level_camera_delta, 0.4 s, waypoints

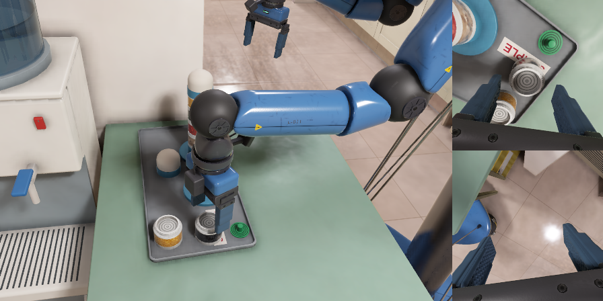R 134 468 1057, -9 100 -2, -82 -6 57, 94. L 1 552 488, 0 100 0, 59 0 -81, 71. Base. Camera 625, 4 63 77, 100 -6 0

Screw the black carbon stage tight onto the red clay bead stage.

R500500500 L499541500500500500500
